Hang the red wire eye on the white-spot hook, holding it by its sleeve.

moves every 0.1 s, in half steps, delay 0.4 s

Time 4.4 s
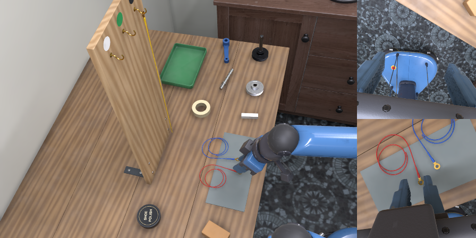C555 R514754380458589517549506587022e619695363 L528729300498600502498498600094e602686270

hold
R500500500500500500500
hold
R497504502
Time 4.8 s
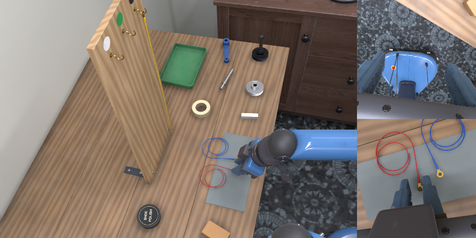C555 R513757380455587518537500593022e618695363 L528729300498600502498498600094e602686270

R490514507
R484522509500502500500
R486522508
R490520507
R492516506
R497510502
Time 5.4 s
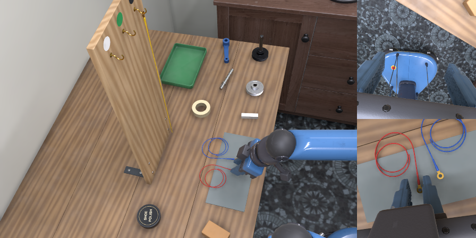C555 R512759381455587518537500593022e617695363 L528729300498600502498498600094e602686270

hold
hold
R500500500500500500478
hold
